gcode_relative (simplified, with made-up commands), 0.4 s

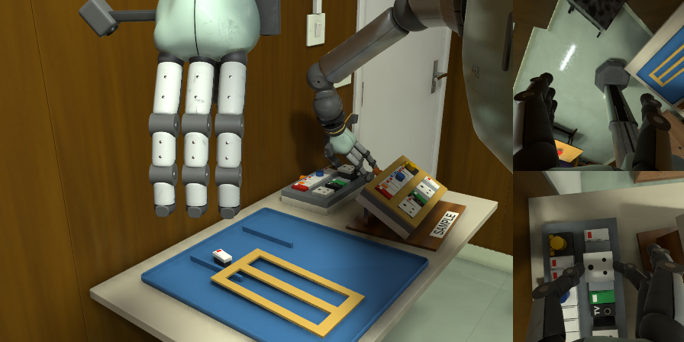R 254 -778 78, -27 -41 -87, -84 54 1, 39, tips 0 -29 145, 23 78 145, 0 27 146, -23 78 145. L 418 245 457, 0 0 -100, 0 -100 0, 126, tips 0 76 145, 23 -74 147, 0 -74 147, -23 -74 147. Base. Camera 333 641 598, 12 -93 -35, -99 -12 -2

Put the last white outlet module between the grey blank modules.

T1 G91 G1 X-1.2 Y0.0 Z-7.3 A0.0 B0.0 C0.0 S23.7
